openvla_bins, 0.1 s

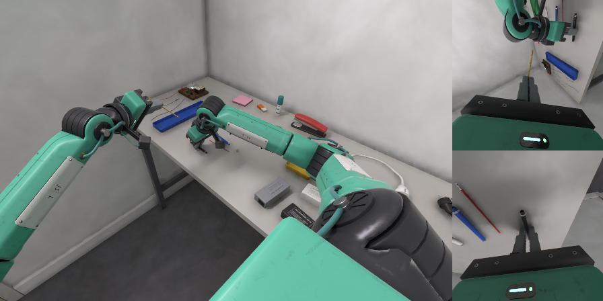R -109 -22 871, -31 49 82, -69 47 -54, 8. L -192 -127 634, 41 -38 83, -61 56 56, 1. Camera 573, 0 -75 -66

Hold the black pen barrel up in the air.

129 124 125 128 128 128 1 128 128 128 128 128 128 0
